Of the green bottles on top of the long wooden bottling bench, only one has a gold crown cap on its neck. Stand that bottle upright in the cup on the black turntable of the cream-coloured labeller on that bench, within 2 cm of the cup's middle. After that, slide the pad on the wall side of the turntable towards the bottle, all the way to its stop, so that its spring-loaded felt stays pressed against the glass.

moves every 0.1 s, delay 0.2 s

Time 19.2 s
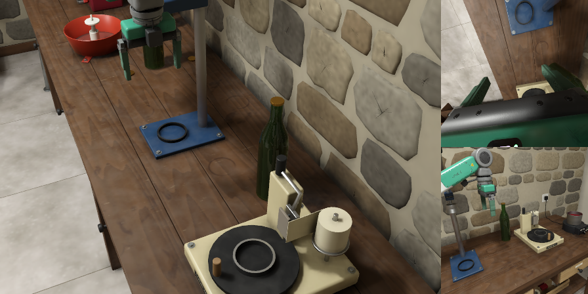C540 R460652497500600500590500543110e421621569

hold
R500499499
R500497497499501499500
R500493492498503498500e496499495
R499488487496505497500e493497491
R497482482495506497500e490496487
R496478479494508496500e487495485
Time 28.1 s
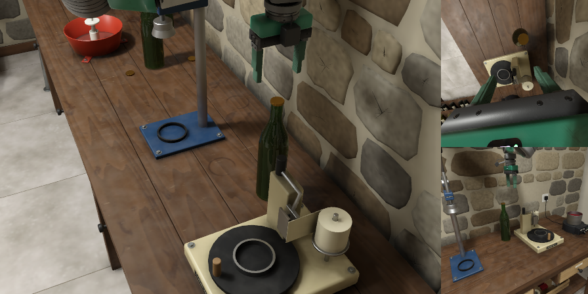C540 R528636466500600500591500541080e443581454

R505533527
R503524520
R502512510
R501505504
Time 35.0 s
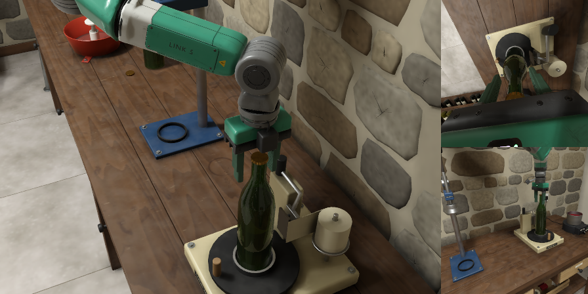C540 R514661423500600500591500542060e436577450

R521506538
R536510531e531504507
R540513526e539502507
R532520519e535503510
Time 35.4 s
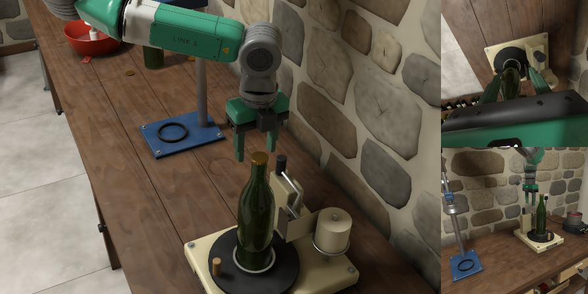C540 R519662437500600500591500542060e435581453

R519529511e526507513
R505534504e516508512
R499532500e510507510
R498522499
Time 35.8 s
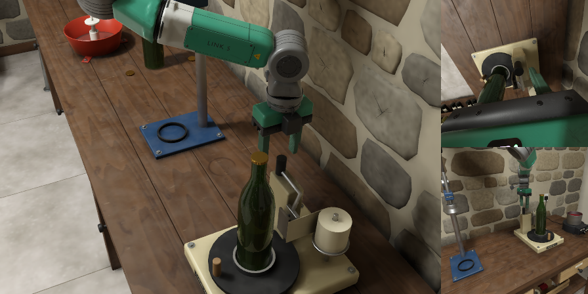C540 R530672444499600500591501542060e449582457

hold
hold
hold
hold
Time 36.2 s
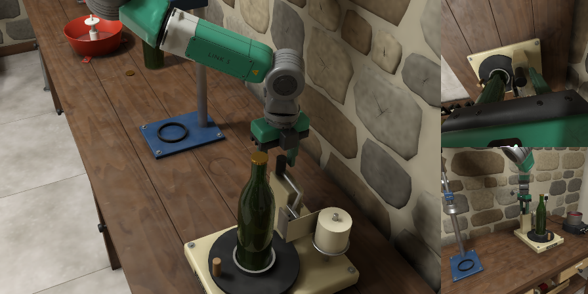C540 R529679444499600500591500542060e452585460

R494500497
R488500494
R482500491
R481500491
R480500491
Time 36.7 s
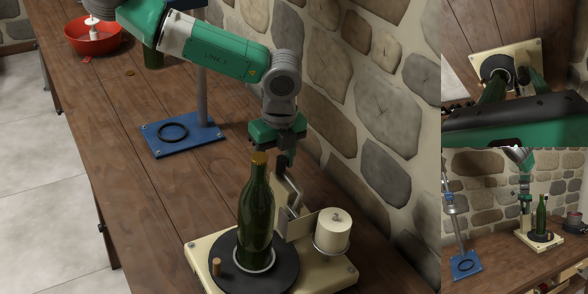C540 R526679442500600500591500542060e448585459

R483501492
R487501494
R490500495
hold
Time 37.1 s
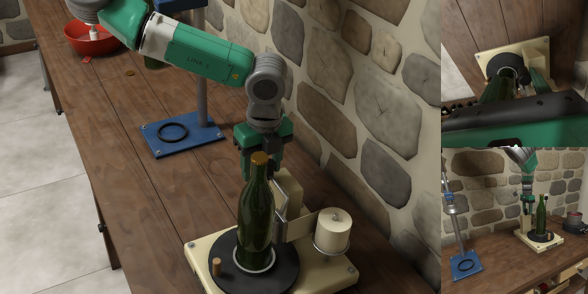C540 R519679439500600500591500542060e442586459

R494500497
hold
hold
R501492501500500500507
R507482505e502494494
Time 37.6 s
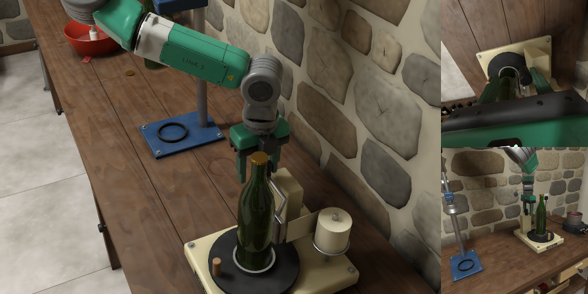C540 R519679439500600500591500542063e441586459

R507464510500500500500e494490490
R504452515e486489488
R496447521e481491489
R494449525
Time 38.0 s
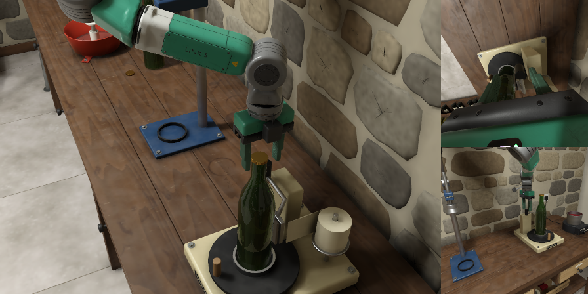C540 R521670442500600500591500542060e440584457

R494458525
R495469519
R497482511
hold
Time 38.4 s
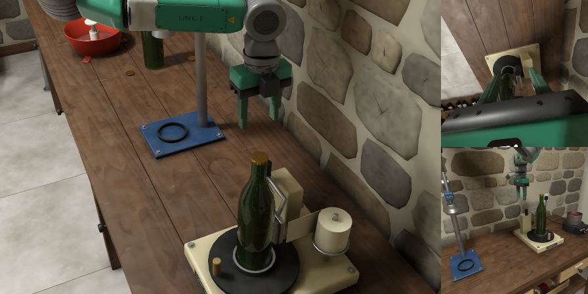C540 R518650451500600500591500542060e432581453

hold
hold
hold
hold
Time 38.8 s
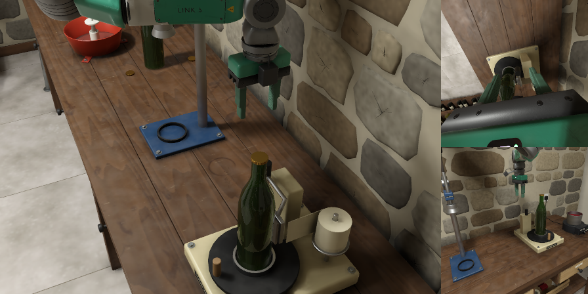C540 R518648452500600500591500542060e432581453

hold
hold
hold
hold
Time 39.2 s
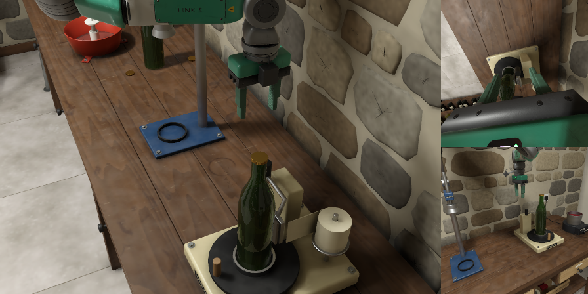C540 R518648452500600500591500542060e432581453

hold
hold
hold
hold
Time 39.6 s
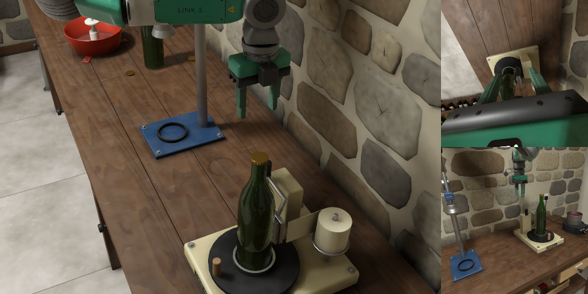C540 R518648452500600500591500542060e432581453

done
